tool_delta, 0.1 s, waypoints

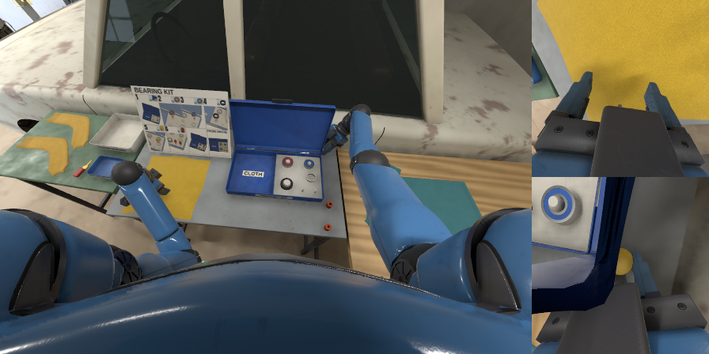R 278 693 558, -48 87 -13, -25 0 97, 35. L -445 650 337, -20 93 31, 76 35 -55, 78. Base. Head 0 60. Camera 724, 0 87 50, 100 0 0

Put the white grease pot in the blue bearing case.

R485482468490498508490 L500500500498499500500 B500500500 E497500
